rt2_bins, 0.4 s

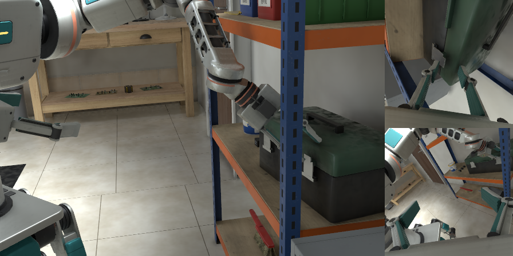R 509 -48 349, -15 95 -26, 96 8 -27, 144. L 817 445 178, 63 36 -69, 44 57 70, 50. Camera 1193 -513 551, -57 76 -30, 81 58 -5

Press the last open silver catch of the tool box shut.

0 128 128 128 128 128 128 0 93 101 134 129 129 128 83
